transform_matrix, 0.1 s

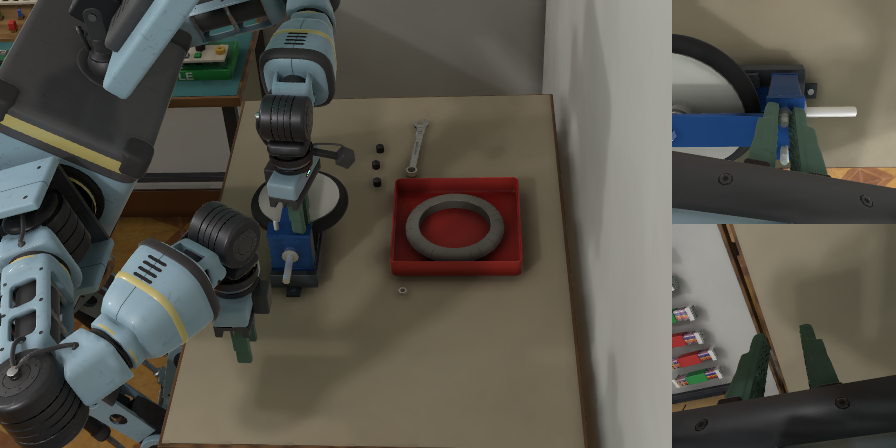R 359 -340 168, 0 0 -100, 1 100 0, 30. L 396 -33 125, 0 0 -100, -23 -97 0, 12. Base. Camera 679 -1379 1322, -12 74 -66, 99 9 -9
right matrix: -1.000 0.014 -0.004 0.359 0.014 1.000 0.000 -0.340 0.004 0.000 -1.000 0.168; gripper: 0.030
left matrix: 0.973 -0.232 0.000 0.396 -0.232 -0.973 -0.002 -0.033 0.000 0.002 -1.000 0.125; gripper: 0.012
base: 0.000 0.000 0.000

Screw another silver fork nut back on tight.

right matrix: -1.000 0.013 -0.004 0.359 0.013 1.000 0.000 -0.339 0.004 0.000 -1.000 0.167
left matrix: 0.756 -0.655 -0.001 0.397 -0.655 -0.756 -0.002 -0.033 0.000 0.002 -1.000 0.125; gripper: 0.000
